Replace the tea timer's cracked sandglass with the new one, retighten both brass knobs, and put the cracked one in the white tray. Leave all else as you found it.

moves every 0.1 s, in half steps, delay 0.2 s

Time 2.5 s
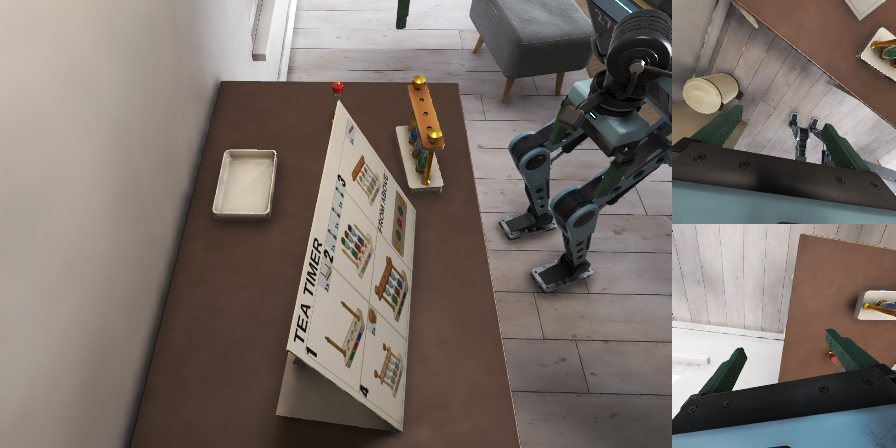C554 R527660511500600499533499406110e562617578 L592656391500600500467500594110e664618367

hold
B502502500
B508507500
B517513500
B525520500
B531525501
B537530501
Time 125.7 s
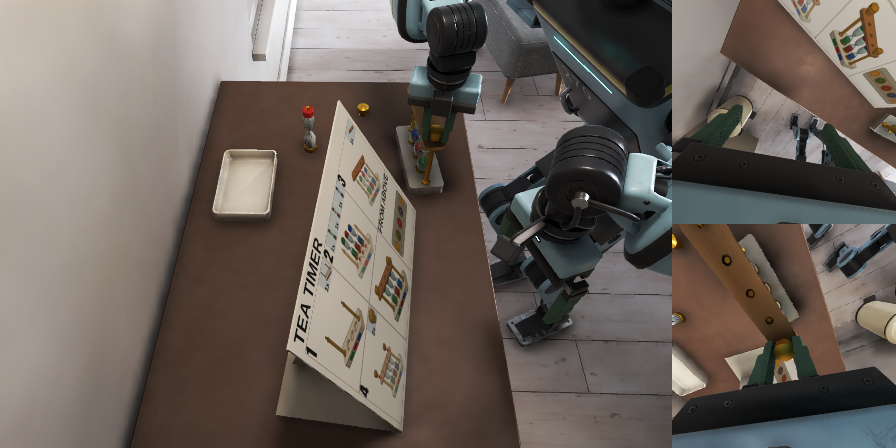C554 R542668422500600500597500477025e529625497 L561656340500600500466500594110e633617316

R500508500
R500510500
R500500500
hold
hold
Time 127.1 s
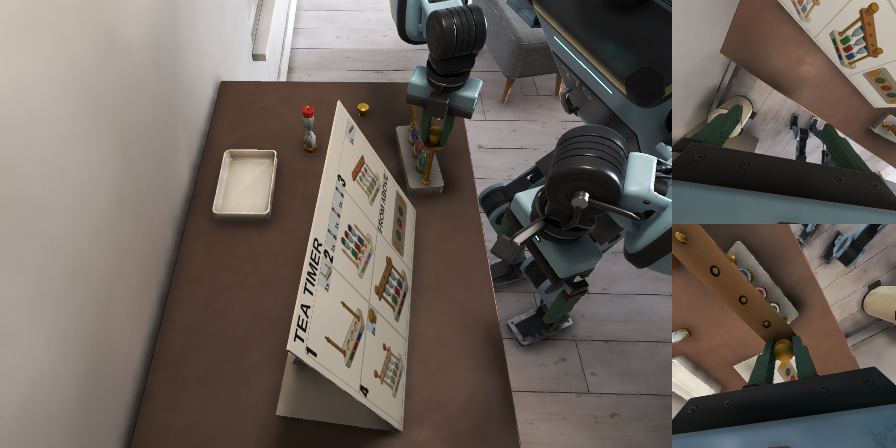C554 R542669422500600500589500455025e529625497 L561656340500600500466500594110e633617316

R500502498500608500500
R500502498500608500500
R500502498500608500500
R500502498500606500500e506476503
R500502500500606500500
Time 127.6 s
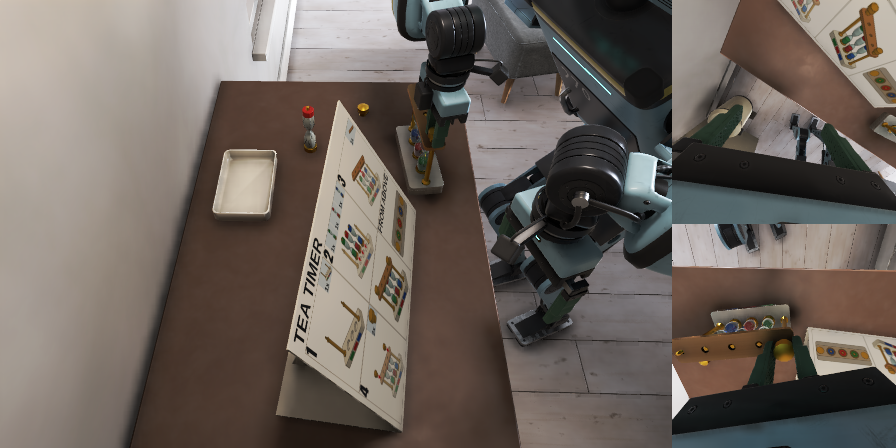C554 R542669422500600500512500401025e529621498 L561656340500600500466500594110e633618316

R500502500500608500500
R500502498500608500500
R500502498500608500500
R500502498500608500500e508476499
R500502498500608500500
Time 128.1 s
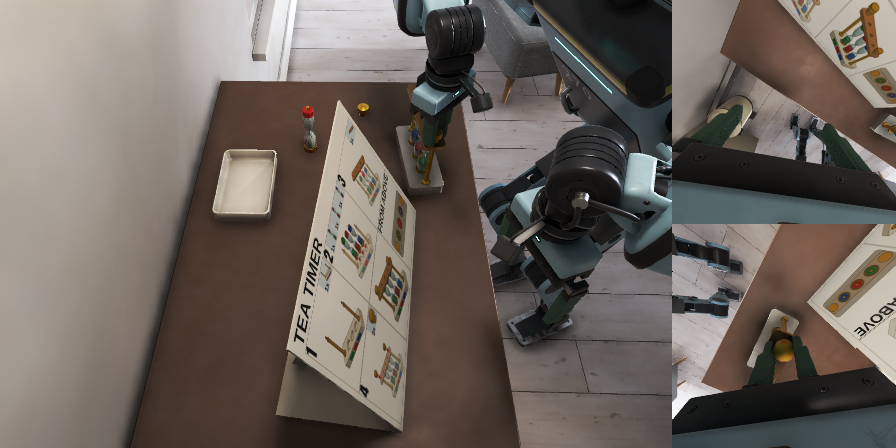C554 R542669422501600500424500436025e531616499 L561656340500600500466500594110e633617316

R500502500500608500500
R500502500500606500500
R500502500502606500500e512472498
R500502498502608500500
R500502498500608500500
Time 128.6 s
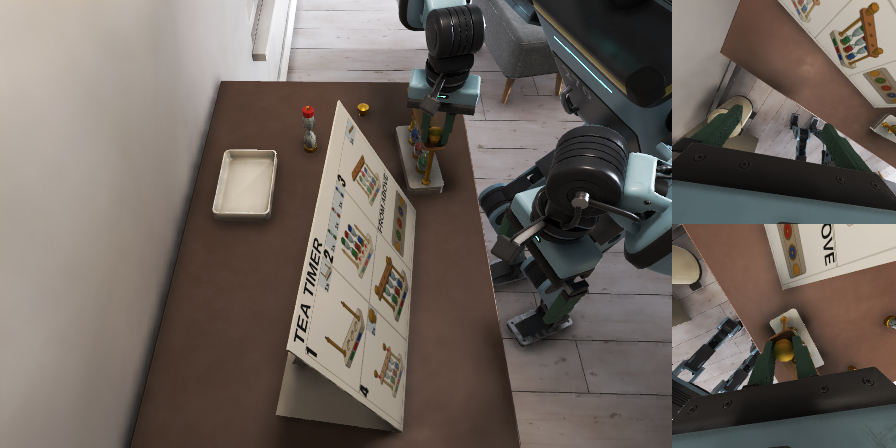C554 R542669422500600499404501529025e533610499 L561656340500600500466500594110e633617316

R500502500500608502500
R500502500502608500500e517468494
R500502500500608500500
R500502500500606500500
R500502500502606500500
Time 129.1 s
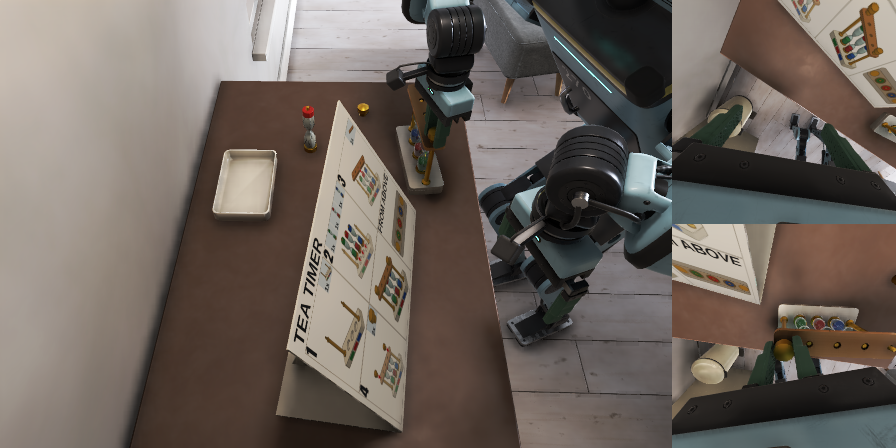C554 R542669422500600500473501596025e536603498 L561656340500600500466500594110e633617316

R500502500502608500500
R500502500502600500500e524468489
R500502500502564500500
hold
hold
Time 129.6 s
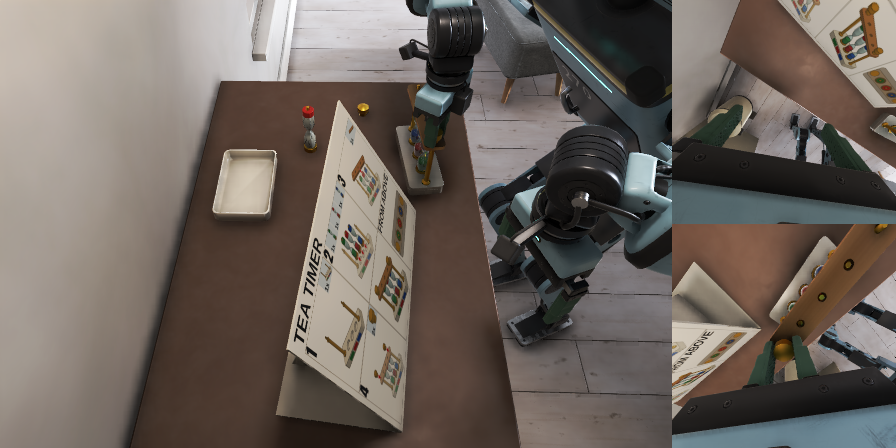C554 R542669422500600500564500577025e541595497 L561656340500600500466500594110e633617316

hold
R500500500500500500500
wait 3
R500500500500498500511
R500502500500492500500e488518502
R500502500500456500500e464552509
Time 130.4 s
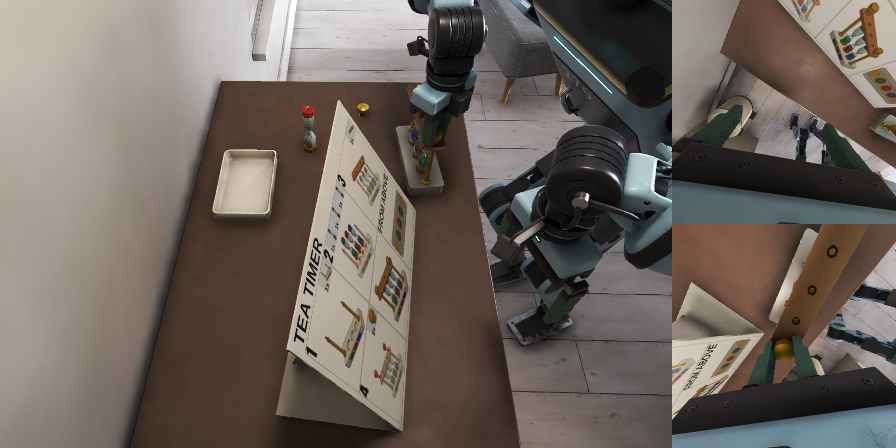C554 R542669422500600500572500569025e542594496 L561656340500600500466500594110e633617316

R498500500500418500500
R498500500500398500500
R500500500500394500500
R500500500500394500500
R500500500500394500500
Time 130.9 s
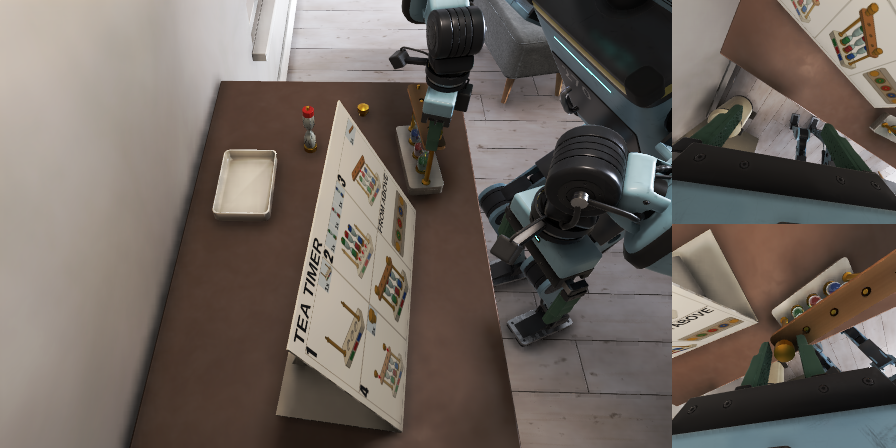C554 R542669422500600500520500598036e536603498 L561656340500600500466500594110e633617316

R500502500500394500500
R500502500500394500500
R500500500500394500500
R500500500500394500500
R500500500500396500500e494518499
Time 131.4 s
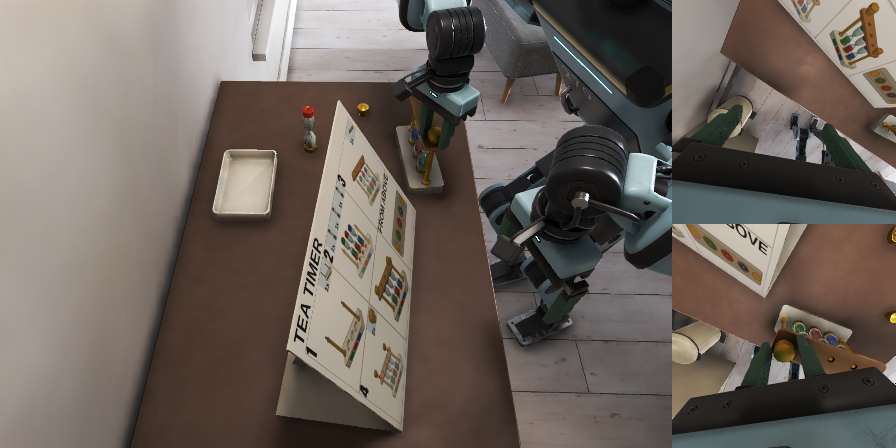C554 R542669422500600500429500571036e532611499 L561656340500600500466500594110e633617316

R500500500500396500500
R500500500500394500500
R500500500500394498500e498506498
R500500500500394500500
R500500498500394500500
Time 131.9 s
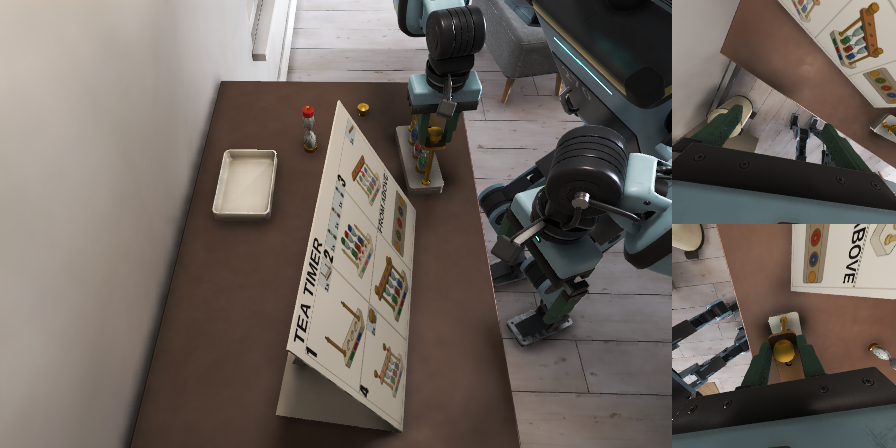C554 R542669422500600499402500481036e530617499 L561656340500600500466500594110e633617316

R500502500500394500500
R500500500500394500500e496514497
R500500500500394500500
R502500500500394500500
R500502500502394498500
